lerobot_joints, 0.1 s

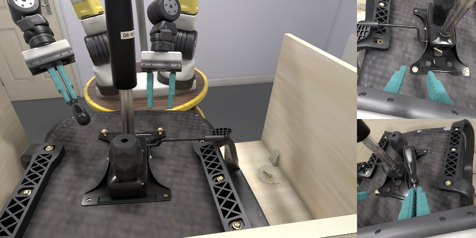R joints -14 -10 -31 137 48 29 -83, 497 -188 349, 59 38 -71, 44 -89 -12, 5. L joints -19 -3 4 141 -47 17 52, 477 40 297, 53 -13 -84, -20 -98 2, 46. Camera 1071 21 645, -82 10 -56, 13 99 -2
{"right_j1.pos": -13.8, "right_j2.pos": -9.9, "right_j3.pos": -31.3, "right_j4.pos": 136.5, "right_j5.pos": 47.5, "right_j6.pos": 28.9, "right_j7.pos": -82.8, "right_grip.pos": 4, "left_j1.pos": -19.0, "left_j2.pos": -2.5, "left_j3.pos": 3.7, "left_j4.pos": 141.4, "left_j5.pos": -47.2, "left_j6.pos": 16.7, "left_j7.pos": 51.8, "left_grip.pos": 42}

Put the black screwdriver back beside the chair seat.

{"right_j1.pos": -11.5, "right_j2.pos": -8.0, "right_j3.pos": -23.1, "right_j4.pos": 136.6, "right_j5.pos": 41.4, "right_j6.pos": 18.6, "right_j7.pos": -67.1, "right_grip.pos": 0, "left_j1.pos": -18.5, "left_j2.pos": -1.5, "left_j3.pos": 5.5, "left_j4.pos": 142.0, "left_j5.pos": -57.7, "left_j6.pos": 16.8, "left_j7.pos": 63.2, "left_grip.pos": 42}
